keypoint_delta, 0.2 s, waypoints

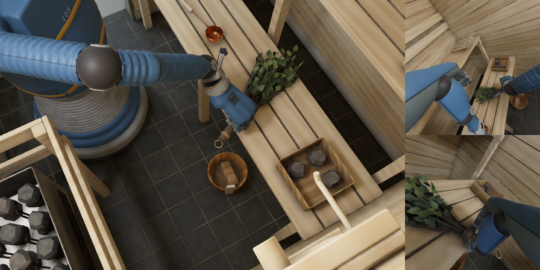R 136 1316 595, 0 100 0, 81 0 -59, 11, tips 27 47 198, 29 98 200, 11 70 113, -18 65 100. L -9 817 839, 0 100 0, -96 0 29, 154, tips 26 17 196, 37 -167 198, 7 -168 200, -22 -169 194. Camera 1903, 0 93 37, 100 0 0

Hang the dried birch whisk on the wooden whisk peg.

R500499500508499494491499507t502526492i504474491m500500495r500501496 L500500500500500501500500500
